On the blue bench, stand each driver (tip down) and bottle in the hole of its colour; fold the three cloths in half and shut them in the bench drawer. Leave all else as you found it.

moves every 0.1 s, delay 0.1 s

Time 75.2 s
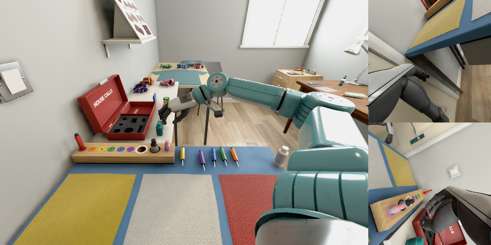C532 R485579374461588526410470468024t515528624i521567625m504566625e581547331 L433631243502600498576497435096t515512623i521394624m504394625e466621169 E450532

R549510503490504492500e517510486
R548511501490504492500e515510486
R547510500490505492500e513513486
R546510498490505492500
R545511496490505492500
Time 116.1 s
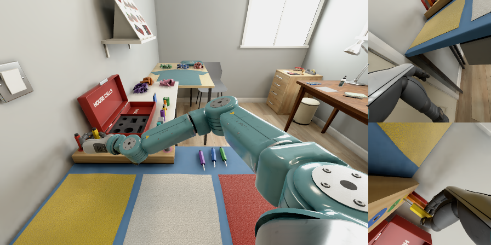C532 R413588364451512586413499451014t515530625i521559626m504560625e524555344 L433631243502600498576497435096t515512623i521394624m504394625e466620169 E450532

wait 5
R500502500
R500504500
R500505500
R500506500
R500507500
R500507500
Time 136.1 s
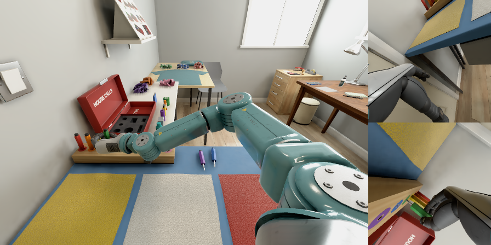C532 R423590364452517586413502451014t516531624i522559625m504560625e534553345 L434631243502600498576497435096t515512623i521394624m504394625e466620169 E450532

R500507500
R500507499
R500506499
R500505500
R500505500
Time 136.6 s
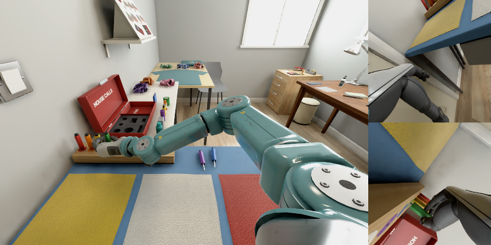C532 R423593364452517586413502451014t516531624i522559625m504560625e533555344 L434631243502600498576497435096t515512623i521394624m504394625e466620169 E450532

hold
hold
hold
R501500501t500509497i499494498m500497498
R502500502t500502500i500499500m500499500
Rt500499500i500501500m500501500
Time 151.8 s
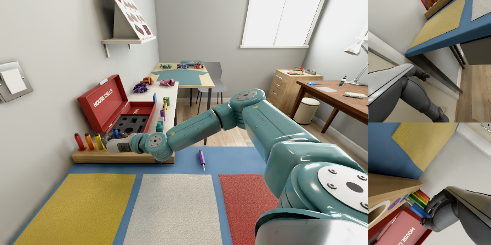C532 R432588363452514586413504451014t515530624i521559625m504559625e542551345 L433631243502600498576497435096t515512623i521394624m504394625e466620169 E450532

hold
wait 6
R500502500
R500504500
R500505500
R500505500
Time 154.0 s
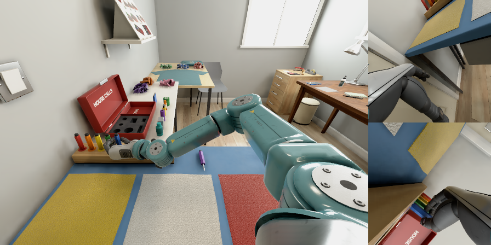C532 R432595363452514586413504451014t515530624i521559625m504559625e541554344 L433631243502600498576497435096t515512623i521394624m504394625e466620169 E450532

R502500501t500499500i500501500m500501500
Rt500499500i500502500m500502500
Rt499499500i500503500m500503500
Rt499498500i500503500m500503500
Rt500496500i500506500m500506500
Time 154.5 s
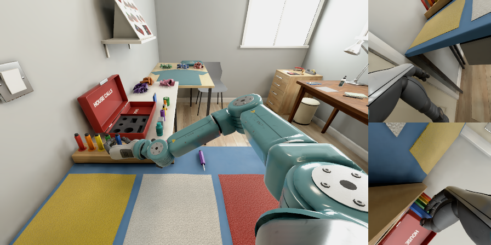C532 R433595364452514586413504451019t515528625i521562626m504562625e542554344 L433631243502600498576497435096t515512623i521394624m504394625e466620169 E450532

Rt500498500
hold
hold
R502499496t500507500i500494500m501495500
R505497492t500503500i500498500m501499500
R509495487m500499500
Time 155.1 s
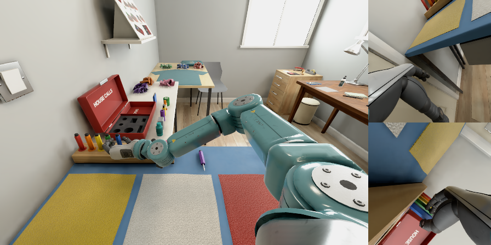C532 R433595363452514586413504451025t515527625i521566626m504566626e542554344 L433631243502600498576497435096t515512623i521394624m504394625e466620169 E450532

R511494484t500497500i500503500m500502500
R512491485495501499500i500503500m500502500
R512488488490503497500i500502500e510485500
R513484491486504496500e512479500
R514482494484504496500
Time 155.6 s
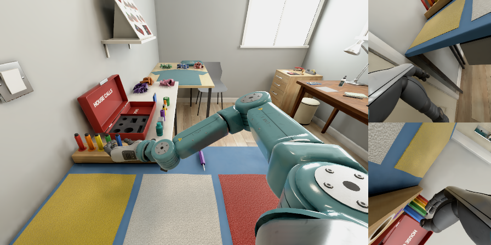C532 R439591356454521586412502452025t515527625i521567626m504567626e547551344 L433631243502600498576497435096t515512623i521394624m504394625e466620169 E450532

R514482494482504496500i500499500
R514482495482504495500t500501500m500499500
R514482495482504495500
R515482495483505495500i500499500
R517483497483505495500
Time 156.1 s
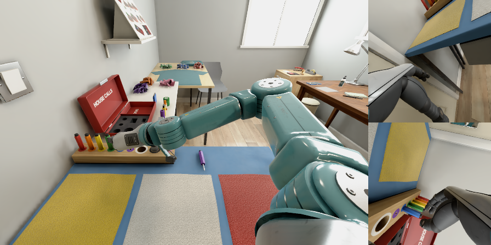C532 R446582353462550578409495459024t515527625i521566626m504567626e555541343 L433631243502600498576497435096t515512623i521394624m504394625e466620169 E450532

R520486500482504496500
R528492506483504496500
R537498513484504496500
R543502517485504496500
R545503519485504496500t500501500m500499500
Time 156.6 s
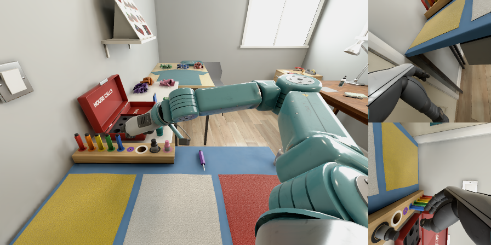C532 R460577354473574562406491468024t515527625i521566626m504566626e567539338 L433631243502600498576497435096t515512623i521394624m504394625e466620169 E450532

R545504520484504496500
R545505520484504496500
R544507517485503496500
R541510513485503495500
R537515509483504495500
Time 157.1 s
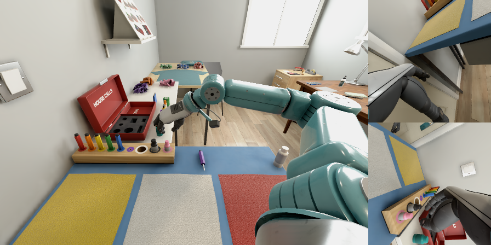C532 R484580363481589541403490477022t515528625i521566626m504565625e583547329 L433631243502600498576497435096t515512623i521394624m504394625e466620169 E450532

R533520506482504495500e508510491
R532523503483504495500
R531523502483505495500
R530524501482505495500
R528524501483504495500
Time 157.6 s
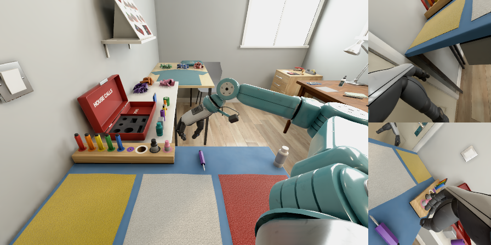C532 R503591364490599512401492487022t515528625i521566626m504565625e589552324 L433631243502600498576497435096t515512623i521394624m504394625e466620169 E450532

R524525502487503496500
R518526501490502497500
R510522500
R503516500498501499500
R500508500
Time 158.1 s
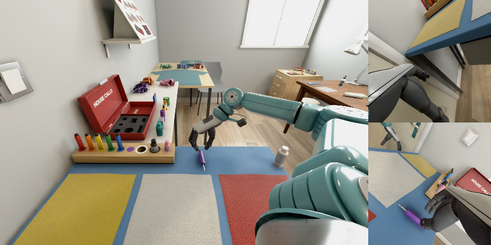C532 R514604364496600491400495494022t515528625i521566626m504565625e589552323 L433631243502600498576497435096t515512623i521394624m504394625e466620169 E450532

R500503500
hold
hold
hold
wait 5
R500506500
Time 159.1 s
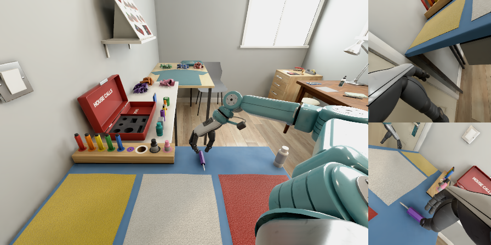C532 R514605364496600491400496494022t515528625i521566626m504565625e589552323 L433631243502600498576497435096t515512623i521394624m504394625e466620169 E450532

R499513500
R499515500
R500514500
R501511500
R500508500
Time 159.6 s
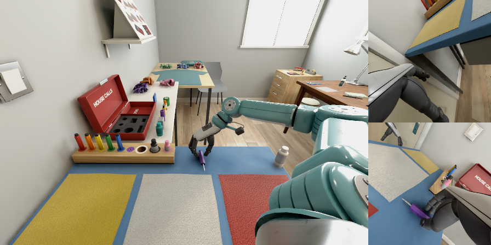C532 R514612364497599491400496494022t515528625i521566626m504565625e589552324 L433631243502600498576497435096t515512623i521394624m504394625e466620169 E450532

R499504500
R500503500
hold
hold
R500503500
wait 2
Rt500505500i500494500m500495500
hold
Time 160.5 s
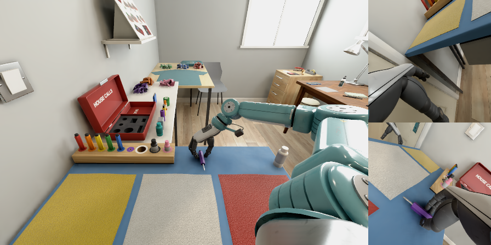C532 R514613364497600491400496494021t515528625i521565626m504564626e588552324 L433631243502600498576497435096t515512623i521394624m504394625e466620169 E450532

Rt500506500i500494500m500494500
Rt500507500i500494500m500494500
Rt500504499i500498499m500499499
Rt500509497i499496498m500499498
Rt500514495i499493497m500497498
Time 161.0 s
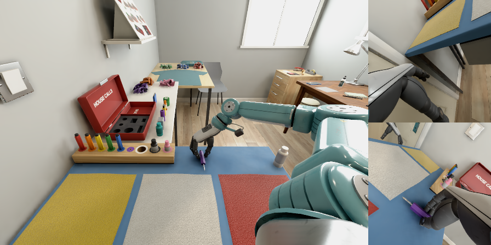C532 R514613364497600491400496494016t516529626i522560626m504560626e588552324 L433631243502600498576497435096t515512623i521394624m504394625e466620169 E450532

Rt501517495i499492497
hold
hold
R499501500
R499499500
R499497499
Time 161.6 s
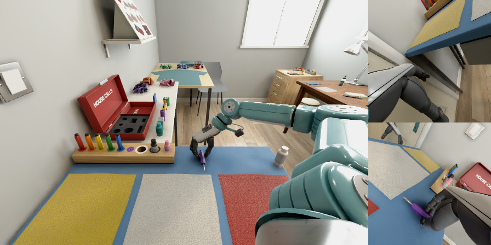C532 R514613364497600491400496494014t516530625i521559625m504560625e588552324 L433631243502600498576497435096t515512623i521394624m504394625e466620169 E450532

R500494499
R500492500i500491497m500495498
R500492500
R500491500
R501491500
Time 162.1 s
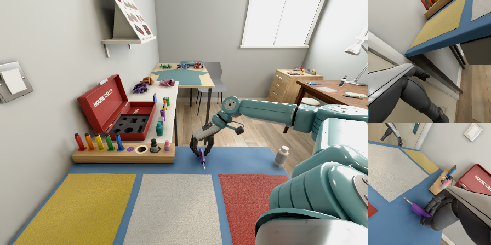C532 R514610364496600491400496494014t515531625i521560625m504560626e589552323 L433631243502600498576497435096t515512623i521394624m504394625e466620169 E450532

hold
R500498500
hold
hold
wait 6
R500494500
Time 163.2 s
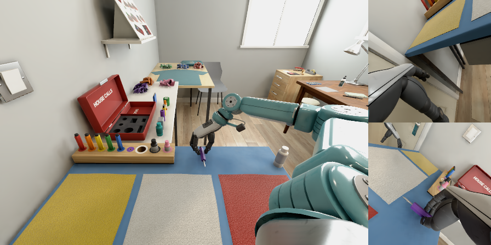C532 R514607364496600491400496494014t515531625i521560625m504560626e589552323 L433631243502600498576497435096t515512623i521394624m504394625e466620169 E450532

R500488501
R498480502
R495475505501500500500
R488473511507499501500
R483473517512498503500
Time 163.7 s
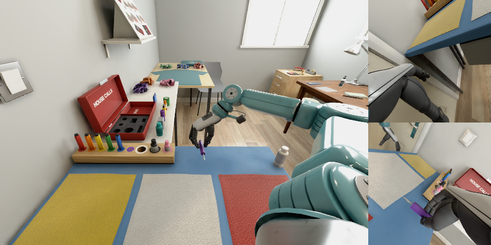C532 R512598366496600492400496494014t516531625i521560625m504560626e589551324 L433631243502600498576497435096t515512623i521394624m504394625e466620169 E450532

R477473520515497504500
R474475519516497504500
R469479512517497504500
R465483502517497504500
R460486491517497504500
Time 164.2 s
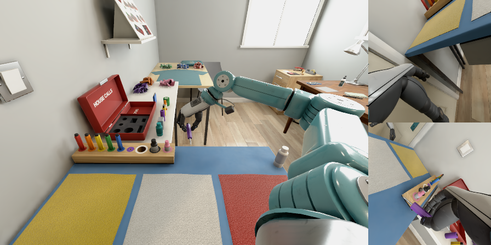C532 R498586375489597520401492487014t515531625i521560625m504560626e584547328 L433631243502600498576497435096t515512623i521394624m504394625e466620169 E450532

R457489484517497504500t500514496
R456491480517497504500
R456492480517497504500
R456492480517497504500
R456492481517497505500e476488514
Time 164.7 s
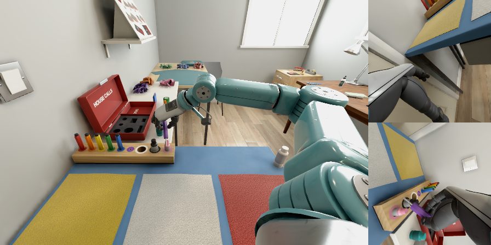C532 R475580367482586548403491479014t515531625i521559625m504560626e577544333 L433631243502600498576497435096t515512623i521394624m504394625e466620169 E450532

R456492481517497505500e471486515
R456491481518497504500e466486514
R456492481518497504500e461488514
R456492481517497505500e458492513 Le500501501
R458492482517497505500
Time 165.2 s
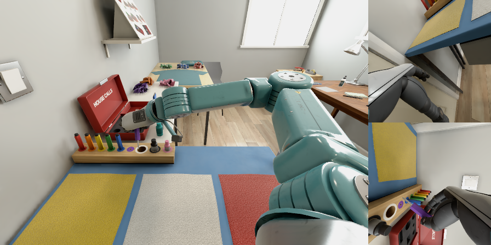C532 R452575358473566571405492471014t515531625i521559625m504560626e561537340 L434631243502600498576497435096t515512623i521394624m504394625e466620169 E450532

R461493484517497504500
R472498490517497504500
R487504496518497505500
R505509504518496505500
R517514509518496504500
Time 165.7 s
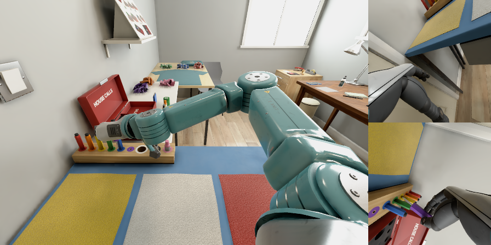C532 R438573353465539585407495464014t515531625i521559625m504560626e543538344 L434631243502600498576497435096t515512623i521394624m504394625e466620169 E450532

R522516512518497504500t501514496m501494497
R521517513518497504500
R513515512513498503500
R504514511507499502500
R495512510e493503501
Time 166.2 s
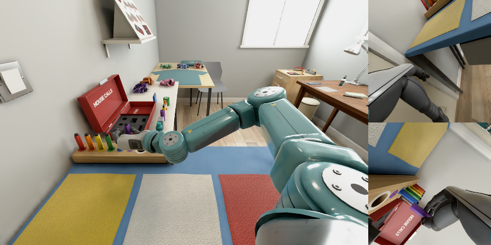C532 R446580359459512591409500459014t515531625i521559625m505560625e554548343 L433631243502600498576497435096t515512623i521394624m504394625e466620169 E450532

R490511509
R490508508
R493507505
R497503503
hold
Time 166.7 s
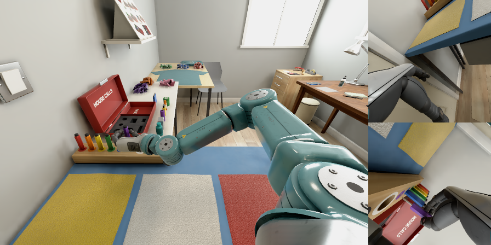C532 R442586363459511591409500459014t515531625i521559625m505560625e549550344 L433631243502600498576497435096t515512623i521394624m504394625e466620169 E450532

hold
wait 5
R500500499498500499500
R500500498497500499500
R500500499497500499500
R500500501497500499500t502514496
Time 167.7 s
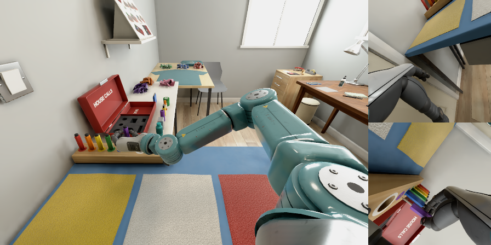C532 R442586363459513590409500459014t515531625i521559625m505560625e549550344 L433631243502600498576497435096t515512623i521394624m504394625e466620169 E450532

R499501501
R499502501
R500503500
hold
R500502500
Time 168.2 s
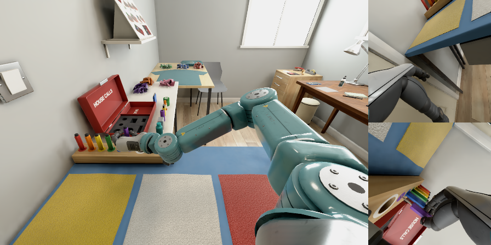C532 R442586364460516590409500459014t516531625i521559625m505560625e549550344 L433631243502600498576497435096t515512623i521394624m504394625e466620169 E450532

R500503500
R500503500
R500502500
R500502500
hold
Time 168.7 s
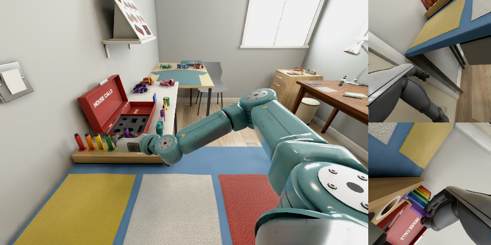C532 R442588364460516590409500459014t516531625i521559625m505560625e549550344 L433631243502600498576497435096t515512623i521394624m504394625e466620169 E450532

R500501500
hold
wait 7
R500502500
R500504500
R500505500
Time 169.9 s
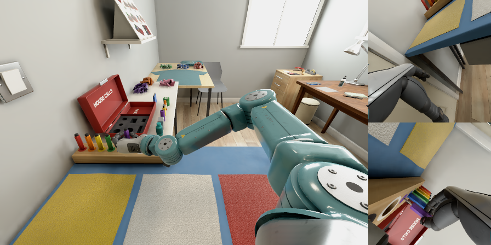C532 R442588364460516590409500459014t516531625i521559625m505560625e549551344 L433631243502600498576497435096t515512623i521394624m504394625e466620169 E450532

R500505500
R500506500
R500507500
R500508500
R500507500
